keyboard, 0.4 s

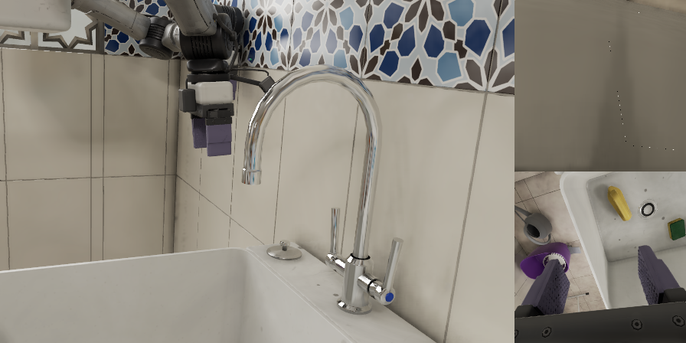R -67 144 838, 9 100 0, 36 -3 -93, 77. L -88 89 1273, 0 100 0, 43 0 -90, 94. Camera 1220, 2 22 98, 100 -7 0

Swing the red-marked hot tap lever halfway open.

R> d70 f37 s24 i1 e9 l11 x16
